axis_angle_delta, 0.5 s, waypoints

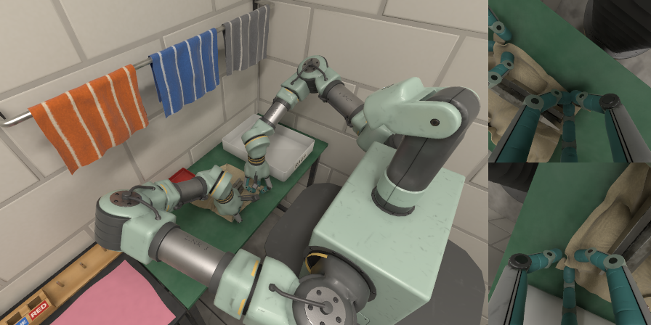R 419 -148 833, -5 0 -100, 100 5 -5, 21, tips 0 -21 145, 15 8 144, -15 8 144. L 408 -4 845, -1 -26 -96, -91 40 -10, 0, tips 0 9 143, 4 -2 141, -6 -5 143. Base. Camera 49 362 1625, 45 -53 -72, -78 -62 -3

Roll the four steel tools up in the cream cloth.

right position: 0.1 0.0 -0.3; rotation: -0.38 0.91 -0.17 0.2; gripper: 2.3; thumb: 0.0 0.1 0.0; index: -0.2 0.0 0.1; middle: 0.0 0.1 0.1
left position: 0.0 0.0 0.0; gripper: 2.9; thumb: 0.0 -2.4 -1.7; index: -2.6 1.4 -2.5; middle: 2.9 1.9 -2.8
base: 0.0 0.0 0.0
